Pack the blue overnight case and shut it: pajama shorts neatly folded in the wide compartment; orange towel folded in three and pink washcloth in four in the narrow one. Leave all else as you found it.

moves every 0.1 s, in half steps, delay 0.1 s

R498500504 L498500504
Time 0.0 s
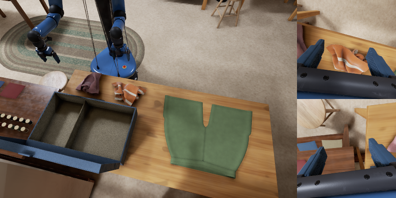C561 R317753469500600500599500487094e324707549 L448747468500600500599500487094e441714545

R498496504498502500500 L496500506
R498492504498504500500 L494500505498502500500
R500492506
hold
R498500502
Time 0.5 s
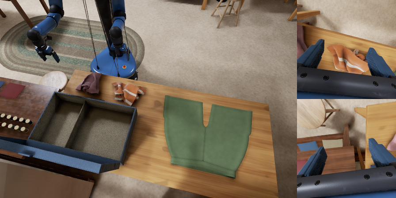C561 R317752469500600499599500485094e324707549 L447747469500600499599500486094e440715546

hold
hold
hold
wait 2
R498502506 L498500504
L496500506
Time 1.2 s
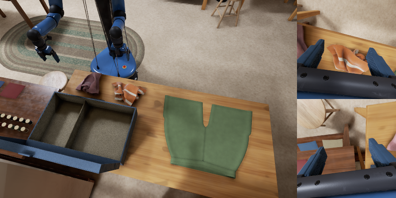C561 R317752469500600499599500485094e324707549 L447747469500600499599500486094e440715546

hold
hold
hold
B501501500
B502505501
B504509502
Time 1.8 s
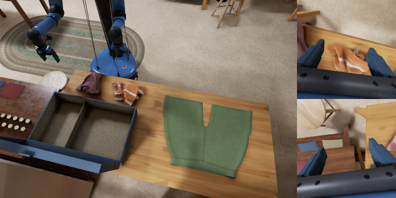C561 R317752469500600499599500485094e324708550 L447747469500600499599500486094e440715546

B506514502
B508519503
B510524504
B513527505
B515531506
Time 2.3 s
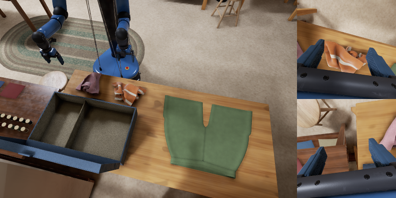C561 R328752463500600499599500486094e333708544 L458747464500600499599500487094e449715542

B516536506
B517540506
B519543507
L502502502 B521547509
B522550509
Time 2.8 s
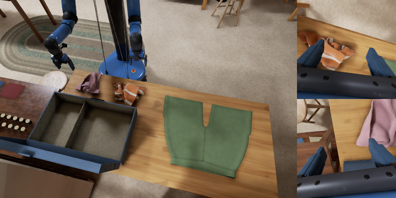C561 R352752449500600499599500489094e354708531 L482747454500600499599500489094e470715532

B523553509
B524555508
B526559510
R511492509498500502500 B526561511
R509494507 B527563512
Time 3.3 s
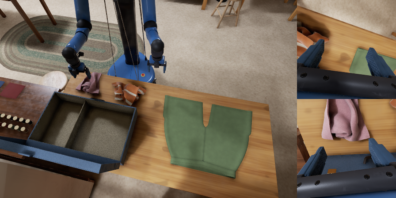C561 R386752430500600499600500492094e386708514 L516747440500600499600499493094e501715518

B528565512
B529566511
B529566511
B530566511
B531567512
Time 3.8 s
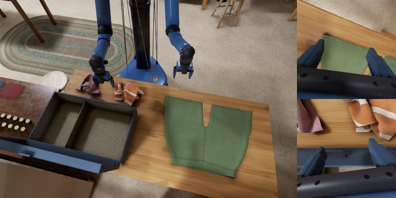C561 R428752411500600499600500497094e424707493 L558747426500600499600500498094e539714502

B530568512
B529568512
B528567512
B528566511
B528564511
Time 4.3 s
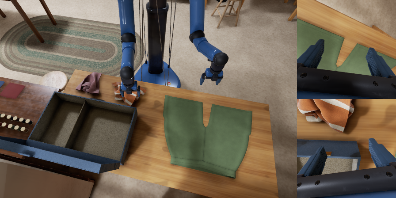C561 R473752393500600499600500501094e464707474 L602747414500600499600500502094e579714489

B528562511
B527561511
B526559510
B525556510
B524553509
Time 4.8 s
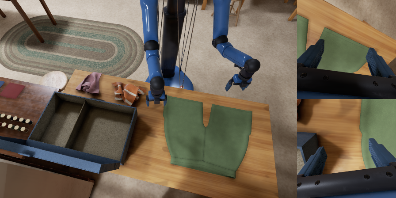C561 R514752377500600499600500505094e502707458 L641747403500600499600500506094e617714477

B522551508
B521547508
B519543508
B518540507
B516536506
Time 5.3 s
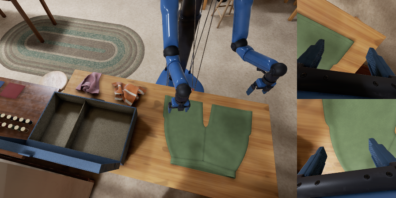C561 R546752366500600499600500508094e533707446 L672747396500600499600500509094e646714470

B514532506
B512528505
B510524504
B509519503
B507514502
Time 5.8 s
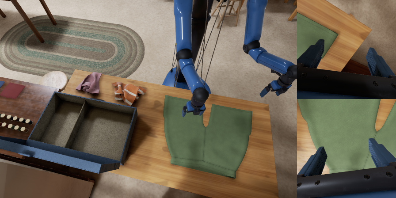C561 R565752361500600499599500510094e552707440 L691747393500600499599500511094e665714465

B504510502
B502505501
hold
hold
hold
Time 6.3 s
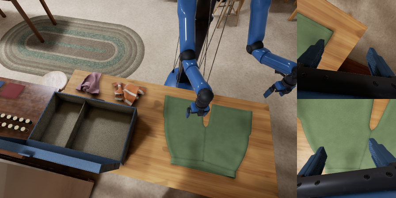C561 R569752359500600499599500511094e557707438 L695747392500600499599500512094e670714464

hold
hold
hold
R496498498500502500472 L492500503496502500472
R490496495500506500480 L480502504490506499480
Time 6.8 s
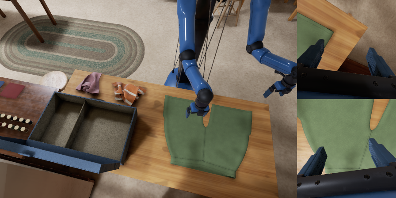C561 R569752359500600499599500510094e557707438 L695747392500600499599500511094e670714464

R485496493500510500500 L465504507486510499500
R483494491502512500491 L457506511484510501490
R479492488502514500500 L449504512480512500500
R475492486500516500495 L441502513478516500495
R473492484500520500500 L432502519484522501500
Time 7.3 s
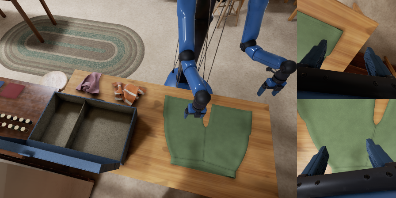C561 R564751356500600500600500500084e556705435 L684748394500599483600500501084e665720474

R471492482500524500489 L430500522492526501490
R469492481500526500500 L428500522496526502500
R469490481500526500484 L426500522498526502490
R469490481500526500500 L424498524498526502500
R468490479500526500495 L422496526498528502494
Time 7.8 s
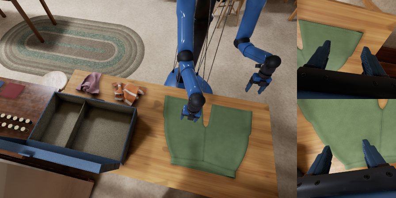C561 R556748351500600500597500476068e552702431 L664748400494597477597500478069e659723485

R468490479500526500500 L418494525496528502500
R466490479500526500495 L416494525496526502495
R466490479500526500500 L414494527498526502500
R464488477498526500496 L413494529498526502496
R468490479498522500500 L420492526496524504500
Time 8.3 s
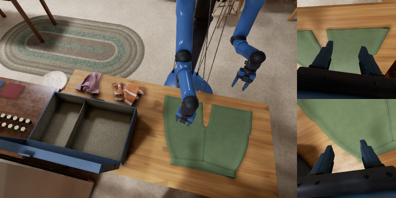C561 R547746345500600500588500453054e548696425 L641747407488596476589500453054e655725492

R471490482500520500500 L428492522498522504500
R477492486500516500500 L444492518498516502500
R483494489500512502500 L459492513498512500500
L477496508
R498498498500502500497 L494498504500502502497
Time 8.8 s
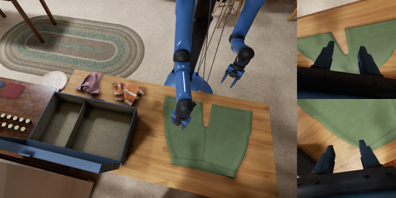C561 R541744341500600500580500440054e545691421 L625745412483596476580499440054e653725495

R500498500 L500500500502500502497
hold
L500500500500500500500
hold
hold
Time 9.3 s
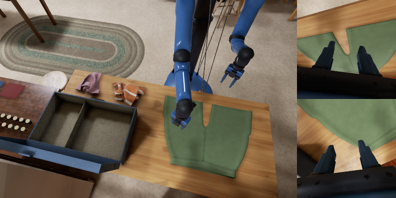C561 R541744341500600500580500440051e545690421 L625745412482596477580500440051e653725495

hold
hold
L502498500
R502498498 L502498498
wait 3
B501500501
B504499505
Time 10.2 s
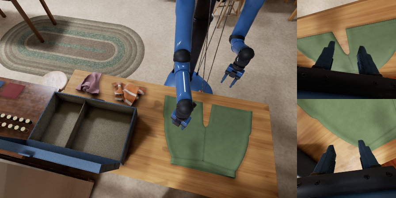C561 R541744341500600500580500440051e545690420 L625745412482596477580500440051e653725494

L502500500 B509497512
B515496518
B519495523
B523495528
R502502498 B526494532
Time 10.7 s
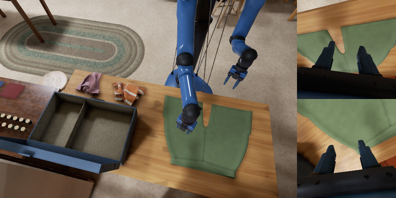C561 R549743332500600500583500444051e549690411 L630745408484596476583500444051e653725491

B529493536
B531493539
B533493540
B534492541
B534492542
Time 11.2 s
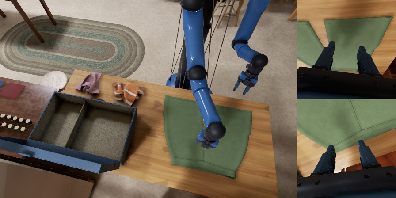C561 R575744310500600500590500456051e564690389 L644745396487596474590500456051e656725482

B533493541
B531493539
B529493537
B526494533
B523495528
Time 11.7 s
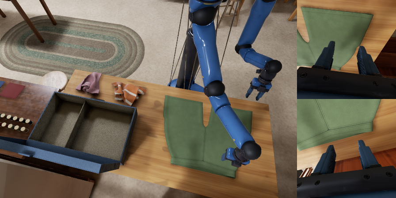C561 R606744290500600500595500470051e583690367 L661745386491596472595500470051e659725473

B519495523
B515496518
B510497513
B505499507
hold
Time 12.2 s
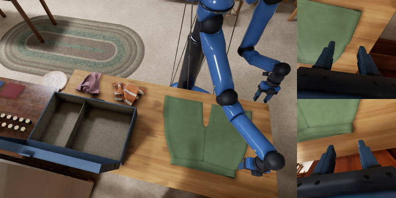C561 R624744282500600500598500478051e595690356 L671745381493596472598500478051e662725468

hold
hold
hold
hold
R500502498
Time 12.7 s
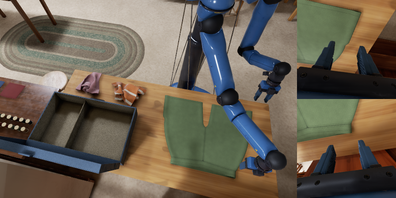C561 R625743282500600500598500478051e595690356 L671745382494596471598500479051e662725468

R500508500e500508500 L500508500e500508500
R500520502e500522500 L500522502e500522500
R500534502e500536500 L500536502e500536500
R500546500e500542500 L500546500e500542502
R500554500e500544500 L500552500e500542504
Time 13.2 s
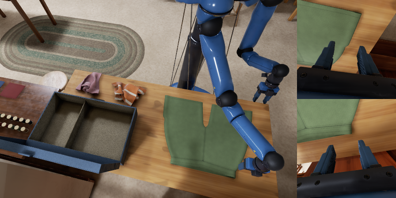C561 R625748282500600500598500478051e595694356 L671750382494596471598500478051e662729469

R500548500e500542500 L500546500e500542502
R500538500e500542500 L500540500e500542500
R500538500e500542500 L500540500e500542500
R500542500e500542500 L500540500e500542500
R500542500e500542500 L500540500e500542500
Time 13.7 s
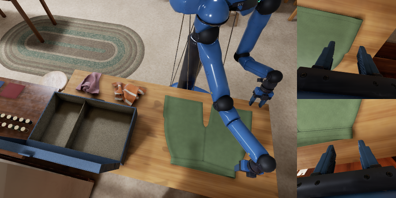C561 R625761282500600500598500478051e595706356 L671763382494596472598500478051e662741469

R500540500e500542500 L500540500e500542500
R500538500e500542500 L500540500e500540500
R500534500e500540500 L500534502e500540498
R500522500e500536500 L500522502e500536494
R500508502 L500510500
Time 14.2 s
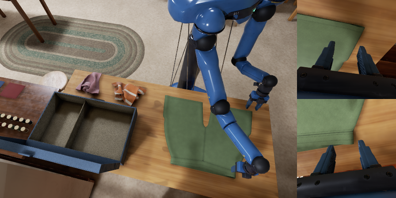C561 R625773282500600500598500478051e595718356 L671774382494596472598500478051e662752469

hold
R500500500
hold
hold
R498506500 L500506500502500498500
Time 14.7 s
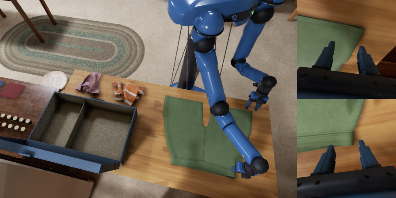C561 R625774282500600500598500478051e595720356 L671775382494596471598500479051e662755468

R496512498 L500510498506502498500
R494518498500502500500 L500516496510502499500
R495520494500504500500 L502520494512504497500
R495526494 L502526494514504495500
R495528494500502500500 L502530494516504495500
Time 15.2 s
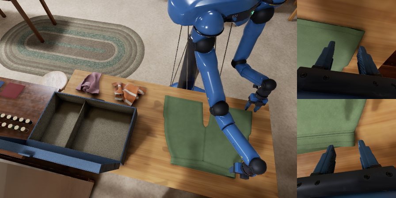C561 R624777281500600500597500477051e595719355 L672778381495597478597500477051e662754465

R493530493498504500500 L504530494518504495500
R493528491498504500500 L505528492516504495500
R495526494 L502526494514504495500
R495522494500502500500 L502522496514504495500
R494518496 L502516496510504497500
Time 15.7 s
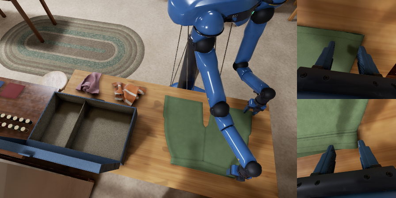C561 R622785279500600500597500474051e594717354 L673786379498600494596500473051e663753458

R496512498500502500500 L500512496506502498500
R498506500 L500506498
R500502500
L500500502500500500500
hold
